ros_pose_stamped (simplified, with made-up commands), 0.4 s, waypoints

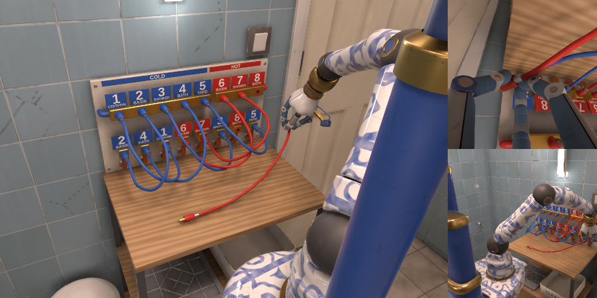R 544 -308 145, 43 9 -90, 28 93 23, 7, tips 0 -25 145, 2 1 145, -7 1 147. Base. Camera -172 389 675, 70 -46 -54, -52 -85 4
pose: {position: {x: 0.5444, y: -0.3083, z: 0.1447}, orientation: {x: 0.166, y: 0.960, z: 0.085, w: 0.211}}
gripper: {position: 0.0072}
thumb: {thumb_x: 0.0000, thumb_y: -0.0254, thumb_z: 0.1451}
index: {index_x: 0.0024, index_y: 0.0007, index_z: 0.1451}
middle: {middle_x: -0.0069, middle_y: 0.0009, middle_z: 0.1475}
base: {forward: 0.0000, left: 0.0000, turn_left: 0.000}

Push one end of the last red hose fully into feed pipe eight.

pose: {position: {x: 0.6043, y: -0.2427, z: 0.1189}, orientation: {x: -0.002, y: 0.964, z: 0.171, w: 0.204}}
gripper: {position: 0.0346}
thumb: {thumb_x: 0.0000, thumb_y: 0.0027, thumb_z: 0.1302}
index: {index_x: -0.0314, index_y: -0.0183, index_z: 0.1102}
middle: {middle_x: 0.0320, middle_y: -0.0181, middle_z: 0.1085}
base: {forward: -0.0001, left: 0.0000, turn_left: 0.000}
